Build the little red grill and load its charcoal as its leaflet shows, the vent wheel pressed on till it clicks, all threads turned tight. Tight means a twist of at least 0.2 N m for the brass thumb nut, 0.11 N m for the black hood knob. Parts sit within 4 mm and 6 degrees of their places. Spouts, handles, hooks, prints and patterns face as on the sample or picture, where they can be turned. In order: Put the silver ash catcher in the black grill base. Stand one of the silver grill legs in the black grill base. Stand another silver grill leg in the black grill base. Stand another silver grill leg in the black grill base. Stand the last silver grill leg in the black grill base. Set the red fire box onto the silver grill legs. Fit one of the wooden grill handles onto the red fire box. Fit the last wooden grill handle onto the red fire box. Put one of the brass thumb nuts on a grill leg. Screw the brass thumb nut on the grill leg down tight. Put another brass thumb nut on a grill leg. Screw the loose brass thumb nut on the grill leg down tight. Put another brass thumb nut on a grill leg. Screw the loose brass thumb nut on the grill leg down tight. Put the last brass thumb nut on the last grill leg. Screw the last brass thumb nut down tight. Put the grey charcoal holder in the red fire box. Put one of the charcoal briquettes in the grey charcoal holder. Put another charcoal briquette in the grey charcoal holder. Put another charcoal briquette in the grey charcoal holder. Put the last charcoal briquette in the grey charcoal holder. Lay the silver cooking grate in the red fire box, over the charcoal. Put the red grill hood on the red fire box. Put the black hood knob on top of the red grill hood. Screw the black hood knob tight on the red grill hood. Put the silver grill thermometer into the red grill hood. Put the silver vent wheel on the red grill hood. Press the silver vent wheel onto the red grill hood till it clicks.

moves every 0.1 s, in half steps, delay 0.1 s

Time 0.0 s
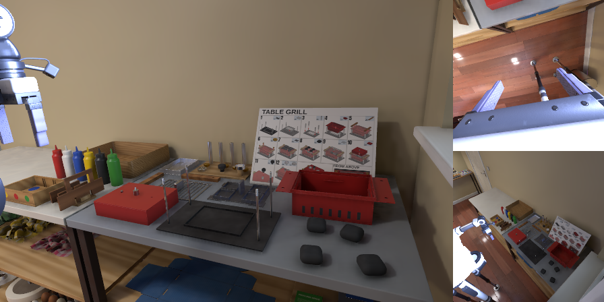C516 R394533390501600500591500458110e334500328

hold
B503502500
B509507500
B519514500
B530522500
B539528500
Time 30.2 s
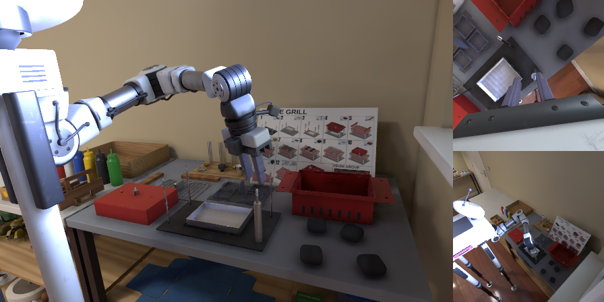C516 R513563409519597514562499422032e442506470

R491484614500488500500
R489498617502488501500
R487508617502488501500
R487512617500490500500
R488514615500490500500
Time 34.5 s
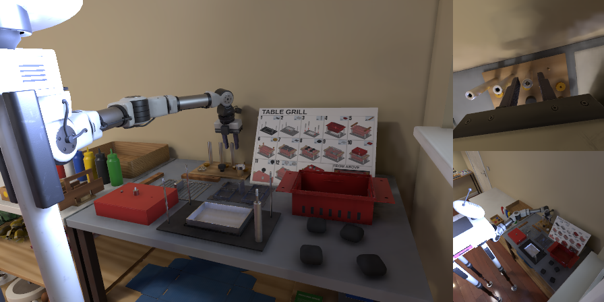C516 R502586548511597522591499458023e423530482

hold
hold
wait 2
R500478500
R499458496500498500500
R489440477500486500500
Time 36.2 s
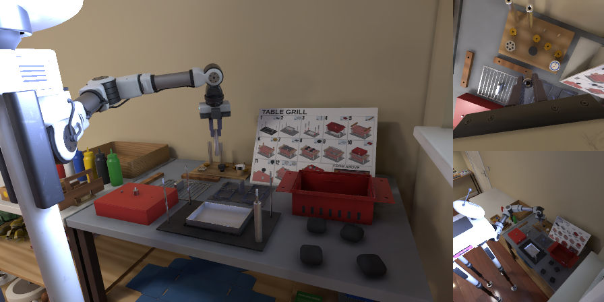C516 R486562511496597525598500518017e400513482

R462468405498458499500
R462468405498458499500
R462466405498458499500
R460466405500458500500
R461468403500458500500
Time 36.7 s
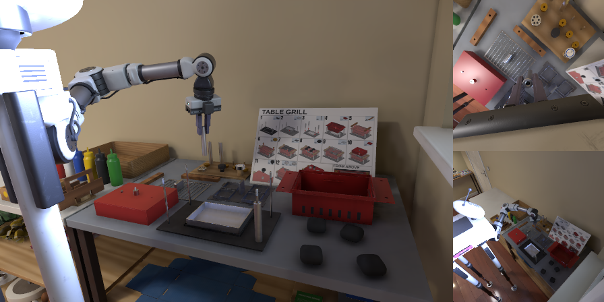C516 R475553485487597521584499554017e393504479

R463468403497458501500
R465468404497460501500
R463468403498460499500
R463468403500458500500
R463468403498458499500
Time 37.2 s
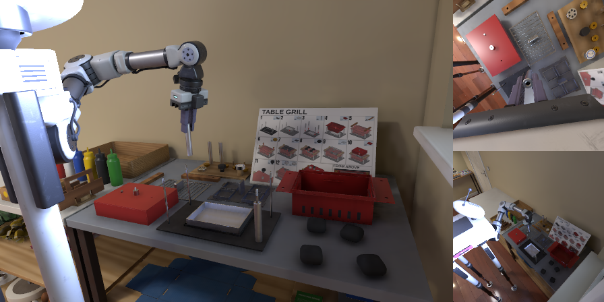C516 R466547463481597516563500578017e390497476

R463468402498458499500
R463472402498458499500e490466481
R463476402498460499500e500490494
R466482407498462499500e501494496
R469492416497466501500e504500499
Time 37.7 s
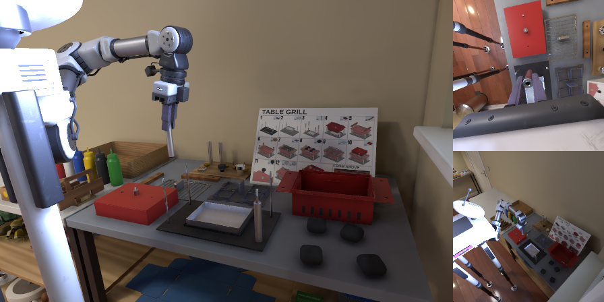C516 R456540439477597508532500595017e387489472

R478504439497474501500e510512508
R488514462498484499500e510518512
R495512483e506510506
hold
hold
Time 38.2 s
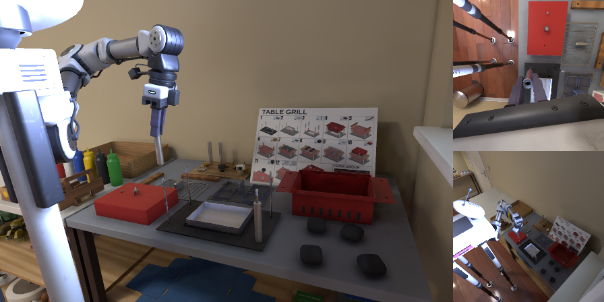C516 R452541428476597504516500599017e389490473

hold
hold
R502520501
R503538499
R501548498
R500544500
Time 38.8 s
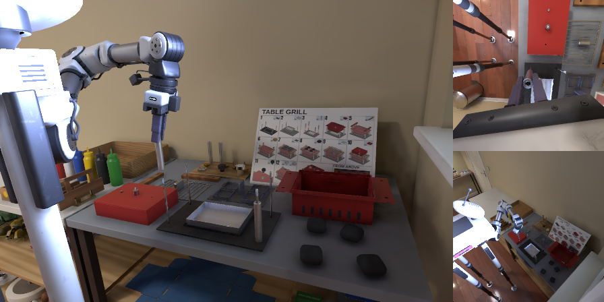C516 R452546428476597503516501599017e389492474

R500534500
R500528500
R501532498
R500542500
R500552500
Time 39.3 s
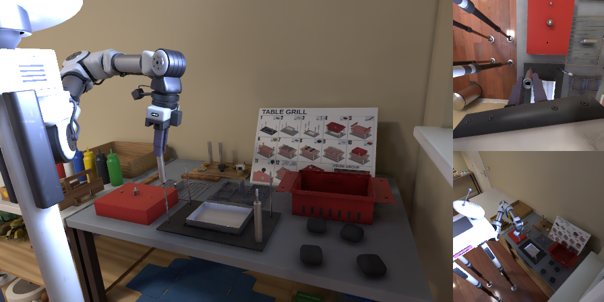C516 R452556428476597503517501599017e390495476

R500560500
R500562500
R500562500
R500562500
R502562501
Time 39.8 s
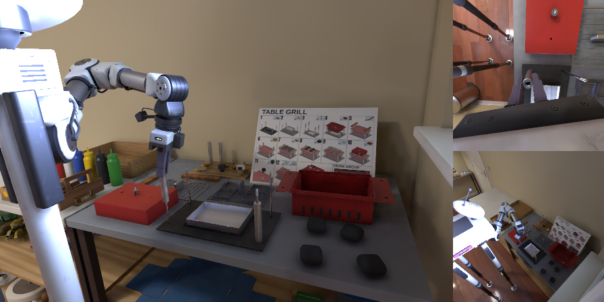C516 R452570428476597503517501599017e393500478

R500562500
R500560500
R500550500
R500538500
R500522500
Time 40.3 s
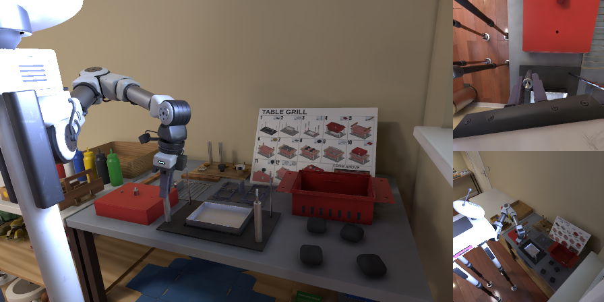C516 R452585428476597503516501599017e396506480

hold
hold
R500502500500500500515
hold
hold
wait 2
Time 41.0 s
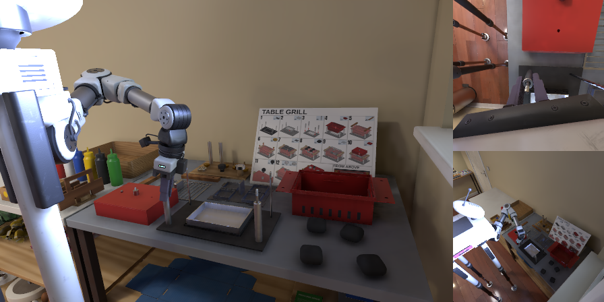C516 R452587428476597503516501599032e397507481

hold
hold
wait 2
R500480500
R500458500
R501430503500504500500
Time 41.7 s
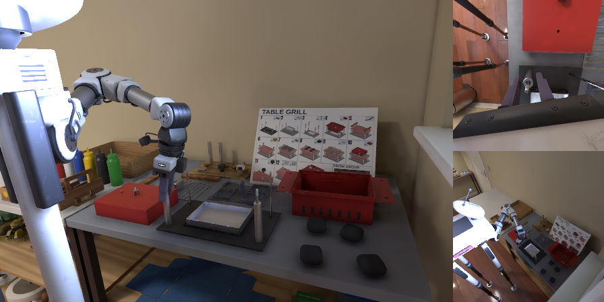C516 R452584428476597503517501599032e397507480

R502412507500510500500e480470486
R506406524500522500500
R510414544499532502500
R517436570499538502500
R522458587499540502506
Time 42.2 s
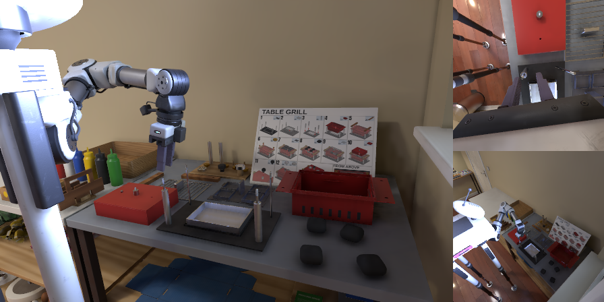C516 R453564434477597507533501594032e391500478

R526478599499540502500
R527492601502540501500
R527502601502540501500e486498497
R527508601502540501500e487492495
R529512602502540501500e491506501
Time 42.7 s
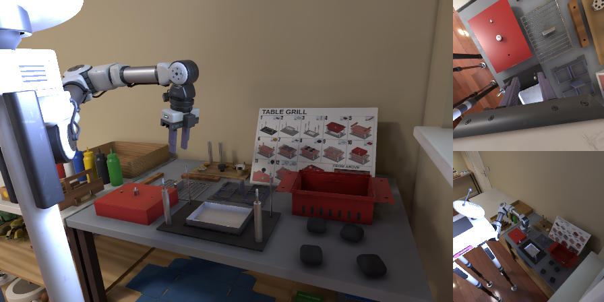C516 R460560458481597514563501578038e386504478

R529516602500540500500e497526508
R528516604500540500500
R527514601503540499500
R528514599503540499500
R530514600502540501500
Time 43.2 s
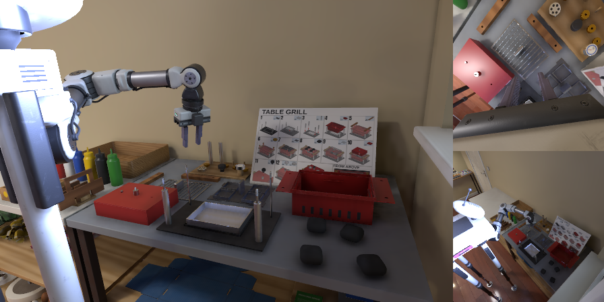C516 R468563483487597520586501552038e385508479

R530516600500540500500
R530516600501540498500
R530514600501540498500
R530514600503540499500
R530516600502540501500
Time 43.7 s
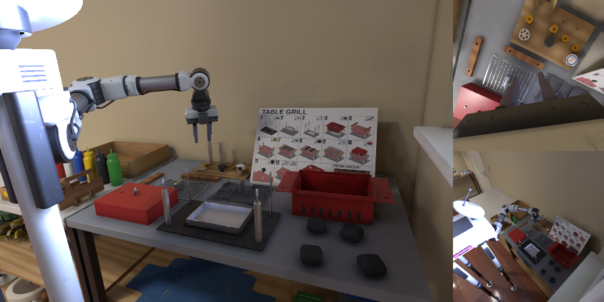C516 R476567511496597524599500517038e390514481

R530516600500540500500
R530516598500540500500
R530514598501540498500
R530514598501540498500
R529516596501538498500
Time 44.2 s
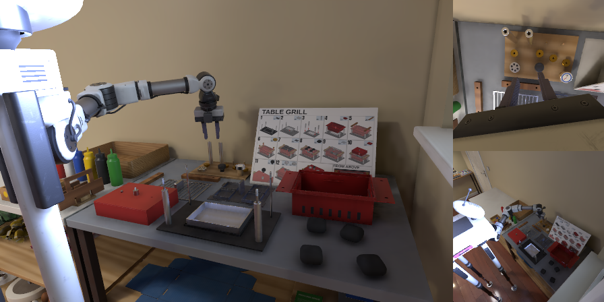C516 R483569533504597524599500486038e397518483

R529516589503536499500
R526514580503532499500
R520510561501524498500
R513506541500514500500
R507502522502506501500
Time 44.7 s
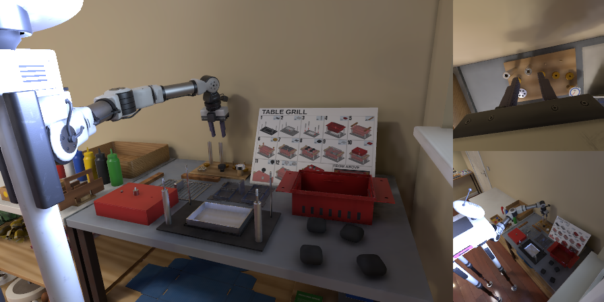C516 R489572553511597522591499460038e413523483

R504502508
hold
hold
hold
R500516500
R502534501
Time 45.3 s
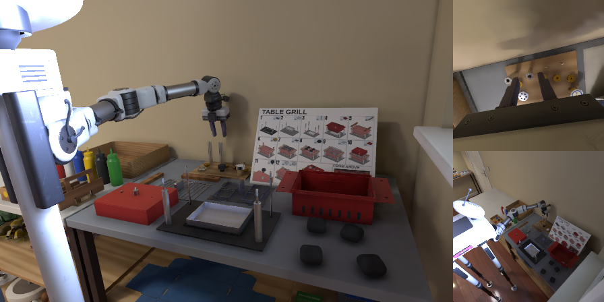C516 R489573554510597523591500459038e414523483

R502554501501500498500
R503558499
R500550500
R500534500
R500516500
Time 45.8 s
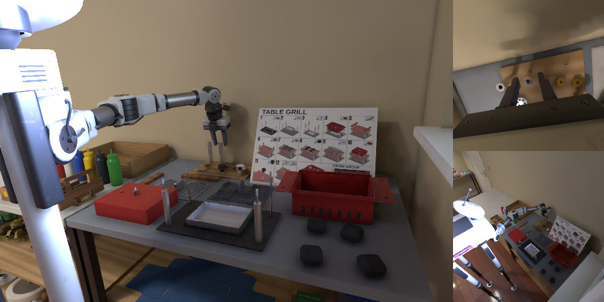C516 R490584554511597523591499459038e413529483

hold
hold
R500500500500500500462
hold
hold
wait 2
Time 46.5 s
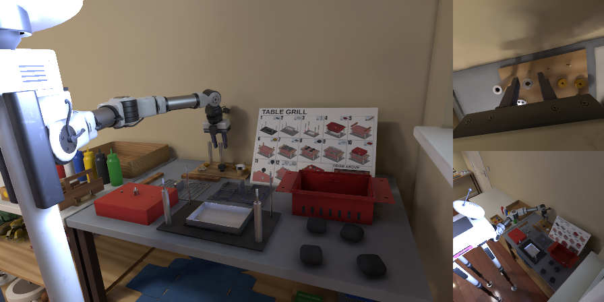C516 R490586554511597523591499459036e413530483

hold
hold
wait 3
R500480500
R501460496
R510442474500502500500
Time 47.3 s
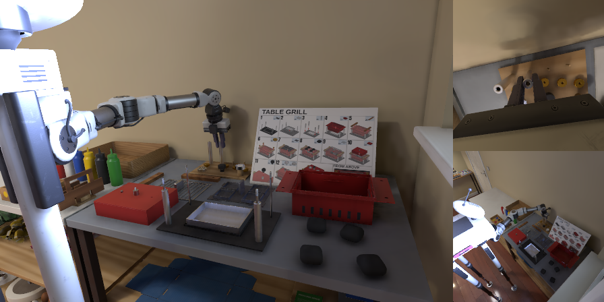C516 R490584554511597523591499459017e413529483

R517438447500504500500
R525444420500506500500e470476502
R528454406500506500500e470478500
R533464399498506499500e479478499
R533468397498506499500e488476498
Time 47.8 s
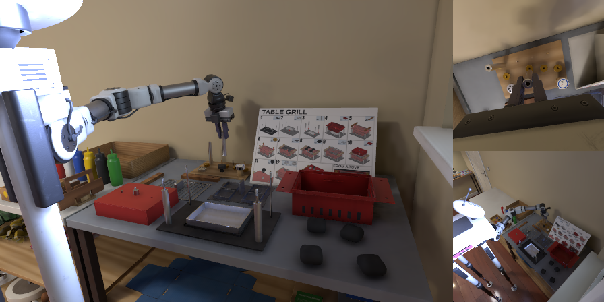C516 R495570534512597523589499455017e407521483

R534466395498506499500e492478497
R533470393499506502500
R533470393500508500500
R535472393500508500500
R534472395498506499500
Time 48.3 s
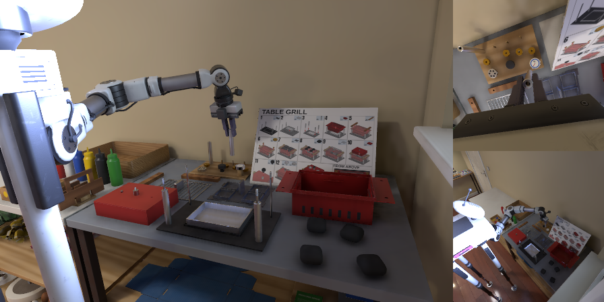C516 R502563510513597522587499450017e406516483

R535470393498506499500
R533470393500506500500
R533470393500506500500
R534472395499506502500
R534470395497506501500
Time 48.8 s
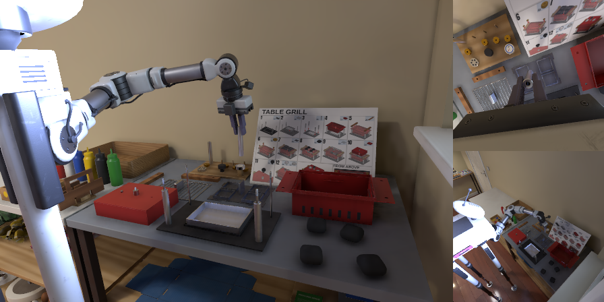C516 R511555481514597521584499445017e414509480

R535470393498506499500
R533470393500506500500
R533472393500508500500
R533472393500508500500e559484479
R534470395498506499500
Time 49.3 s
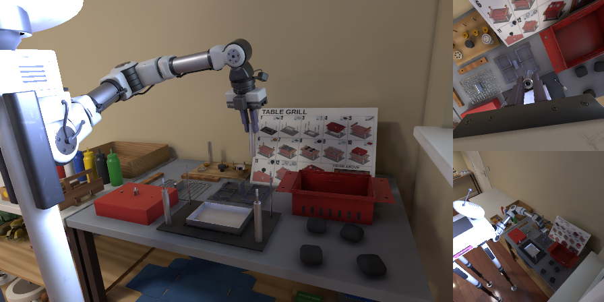C516 R518549457515597520581499441017e424504477

R533470397500506500500
R531472403500506500500
R526476411500506500500
R520482435
R514488456
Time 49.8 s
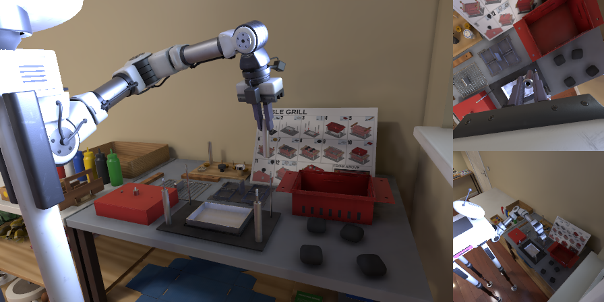C516 R526542431516597519578500437017e441498468

R508494479
hold
hold
hold
hold
R500520500
